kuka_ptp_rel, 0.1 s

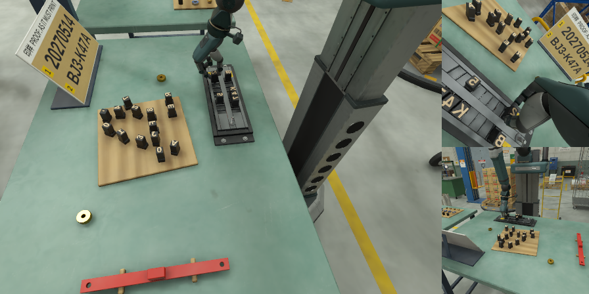R joints 20 69 128 -35 -14, 345 -99 55, -34 -3 -94, 93 -14 -33, 7, tips 15 31 124, 15 61 125, 6 44 63. Torso joints 930. Base. Camera 508 550 555, -18 -57 -80, -97 25 4

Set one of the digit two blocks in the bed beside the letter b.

PTP_REL {A1 0.04, A2 0.47, A3 -0.44, A4 -0.02, A5 -0.04}
GRIP(0.0)
